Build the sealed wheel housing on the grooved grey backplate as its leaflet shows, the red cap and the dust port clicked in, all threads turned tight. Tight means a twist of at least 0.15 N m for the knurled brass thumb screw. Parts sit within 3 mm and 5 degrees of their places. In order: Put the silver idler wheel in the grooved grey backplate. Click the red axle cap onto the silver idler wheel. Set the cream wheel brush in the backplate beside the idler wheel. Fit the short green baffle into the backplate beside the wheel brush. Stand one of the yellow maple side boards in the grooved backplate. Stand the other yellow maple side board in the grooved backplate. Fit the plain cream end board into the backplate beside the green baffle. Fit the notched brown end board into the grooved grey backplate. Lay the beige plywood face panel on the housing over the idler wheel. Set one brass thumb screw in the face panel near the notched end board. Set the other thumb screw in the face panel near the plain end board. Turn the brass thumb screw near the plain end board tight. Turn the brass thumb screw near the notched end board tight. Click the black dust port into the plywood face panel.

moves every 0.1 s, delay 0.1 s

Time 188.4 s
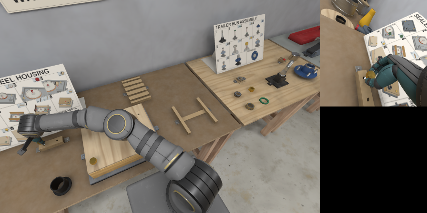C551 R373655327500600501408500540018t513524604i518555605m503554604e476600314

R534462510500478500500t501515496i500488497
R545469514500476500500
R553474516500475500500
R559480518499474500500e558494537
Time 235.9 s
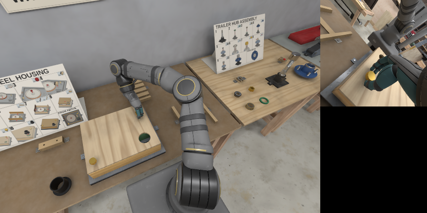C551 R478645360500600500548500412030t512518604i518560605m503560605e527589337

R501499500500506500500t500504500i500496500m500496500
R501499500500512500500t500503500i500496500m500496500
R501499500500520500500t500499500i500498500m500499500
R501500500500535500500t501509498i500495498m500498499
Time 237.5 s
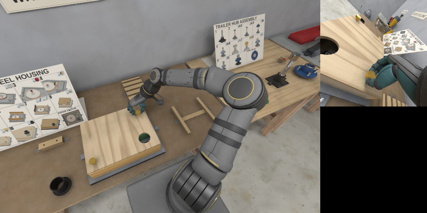C551 R478645359500600500400500492017t512524604i518554605m504554604e556568316

R501500500500566500500
R501499500501549500500
hold
R501499501
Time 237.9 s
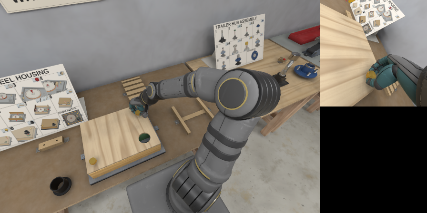C551 R478646359500600500419501558017t511525603i519554605m503554604e542551300

hold
R500499501500500500500
hold
R501500500500500500500
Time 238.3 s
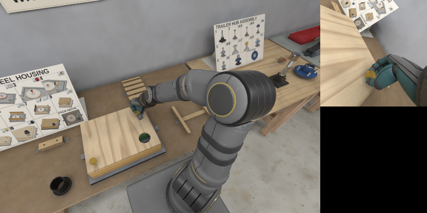C551 R478646360500600500426500567017t512525603i519555605m503554604e538549297

hold
hold
Rt505520492
Rt504517494i498486495m500493498
R500499501500498500500t501507498i499494498m500497499
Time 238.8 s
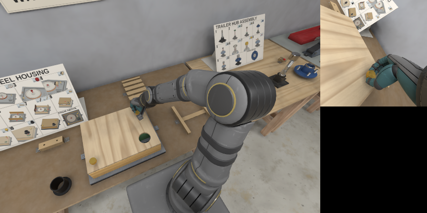C551 R478646360500600501426499567017t513526603i519555605m503554604e538549296

R500499500500496500500t499500500i501500500m500501500
R500499501500492500500t499499500i501500500
R500499500499486499500t499499500i500501500m500502500
R499499500499470499500t499498500i500502500m500502500
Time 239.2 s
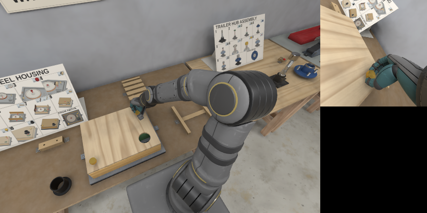C551 R478646360499600501424499565020t513524604i519557605m503556605e539550297

R499499500500453500500t499497500i500502500m500503500
R500499501500438500500i500502500m500503500
R501500502500431501500i500500499m500501500
R501500502500428500500t500498500i499500500m500501500
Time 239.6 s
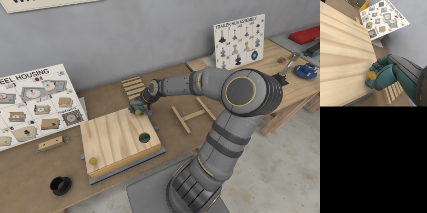C551 R478645359500600500405500530025t512521604i519560605m503559605e552558307

R501501501500428500500
R501501501500428500500t500498501i499501501
R501501500499427500500
R501501500499427500500m500501501
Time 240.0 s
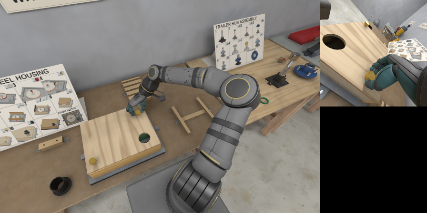C551 R478645360500600501410500456028t512519604i518560605m503560605e556576324

R501500499499427499500
R500500499500427499500
R500499499500427499500
R500499500500427499500
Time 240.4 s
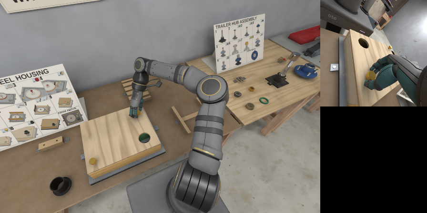C551 R478646360499600500467500405029t512518605i518560606m503561606e542586335

R500498500500429499500
R500498500500445499500
R499498499500466499500
R500498500
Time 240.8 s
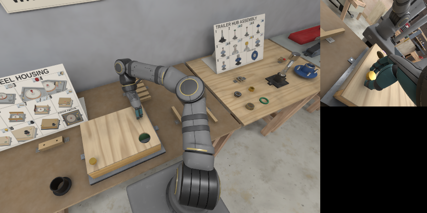C551 R478646360500600500540500409029t512519605i518560606m503561606e528589337

R500499500500495500500
hold
hold
R500499500500501500500t501502500i500497500m500498500
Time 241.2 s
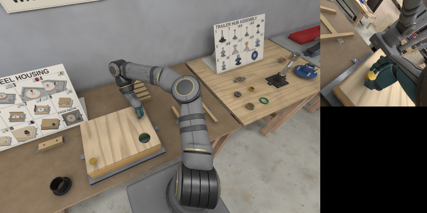C551 R478645360500600500552500415029t512519605i518560606m503561606e526589337

R501499500500502500500t501505500i500494500m500494500
R501500500500504500500t500505500i500494500
R501500500500506500500t500502500i500495500m500494500
R500500500500512500500t501507499i499496499m501498499
